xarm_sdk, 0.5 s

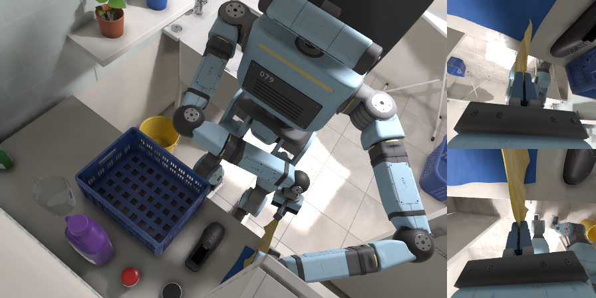R 391 245 1089, 23 15 -96, 21 -97 -10, 2. L 573 283 1099, -38 -8 -92, 20 -98 0, 2. Camera 935 116 2107, -52 -15 -84, -56 80 20
right.set_servo_cartesian([390.8, 245.2, 1088.9, -174.1, -14.8, 10.7])
right.set_gripper_position(17)
left.set_servo_cartesian([573.1, 283.1, 1098.7, -179.9, 22.9, 11.7])
left.set_gripper_position(17)

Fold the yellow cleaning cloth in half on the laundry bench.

right.set_servo_cartesian([398.1, 208.1, 1055.8, -174.6, -14.7, 10.8])
right.set_gripper_position(4)
left.set_servo_cartesian([581.4, 245.8, 1065.6, -179.9, 22.9, 11.7])
left.set_gripper_position(0)
